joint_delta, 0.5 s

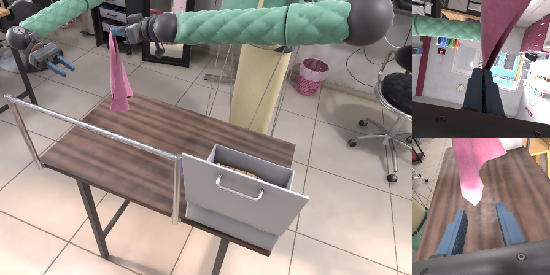R joints 54 54 -59 72 137 -90 -97, 810 -396 990, -26 88 -39, 96 28 0, 40. L joints 102 31 -109 110 -27 4 -60, 739 -166 1208, 16 -94 -31, 99 17 0, 2. Torso joints 779. Camera 1330 587 1653, -62 -38 -69, -60 80 10

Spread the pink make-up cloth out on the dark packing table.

L497500504498501505499502
